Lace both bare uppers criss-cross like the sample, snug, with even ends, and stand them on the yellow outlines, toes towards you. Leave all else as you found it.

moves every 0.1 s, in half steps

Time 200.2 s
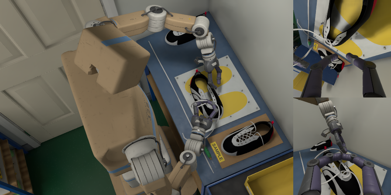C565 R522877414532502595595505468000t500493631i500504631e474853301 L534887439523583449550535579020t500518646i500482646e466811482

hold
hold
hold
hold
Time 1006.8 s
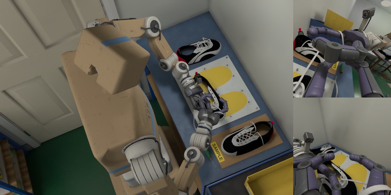C565 R531867414535512593593510463034t500474630i500525631e482851298 L519875399547508412424453455000t500503646i500495647e457825481

Li500527484
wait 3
Li500529483
Lt500497499i500509496
Lt500499499i500506497
Lt500501499i500503498
Lt500500499
Lt500498498i500506497
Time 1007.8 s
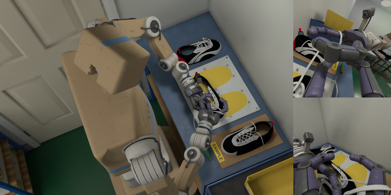C565 R531867414535512593593510463034t500474630i500525631e482851298 L519875399547508412424453455000t500506646i500493648e457825481

Lt500496498i500507497
hold
Li500506497
Lt500497499
L497498501
L492506509
L487514518i500505498
L484520523t500502499i500501498
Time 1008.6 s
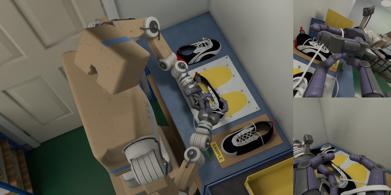C565 R531867414535512593593510463034t500474630i500525631e482851298 L518877401547508412424453455000t500506646i500493647e456826482

L485520524t500509500i500492500
L490514517t500514500i500487500
L495506509
L496500502
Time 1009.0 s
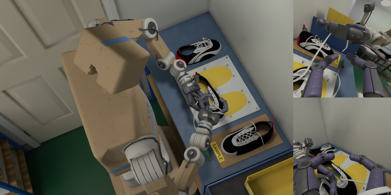C565 R531867414535512593593510463034t500474630i500525631e482851298 L517880404547508412424453455021t500520645i500482647e454828482

Lt500501500i500497500
hold
hold
Li500501500
